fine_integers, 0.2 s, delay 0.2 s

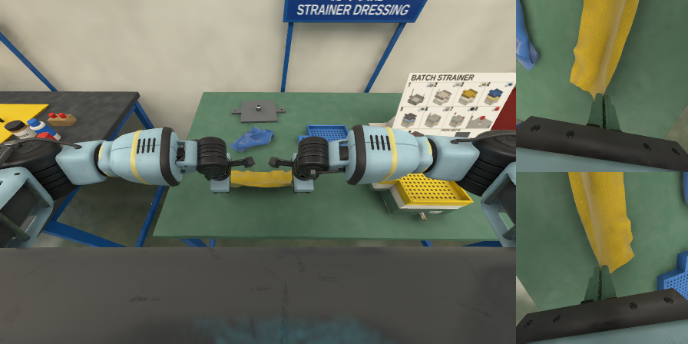R 461 -127 69, 25 0 -97, 97 0 25, 2. L 462 105 69, 26 -1 -97, -97 -1 -26, 2. Base. Head 0 54. Camera 149 0 573, 58 0 -81, 0 -100 0
46063,-12727,6920,20837,20878,2654,209,46160,10478,6914,-20925,20780,-2797,206,0,0,0,-14,9505

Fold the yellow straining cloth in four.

43145,-12704,4834,20377,20419,3436,301,43247,10476,4846,-20488,20350,-3548,298,-6,-16,-1,-29,9500
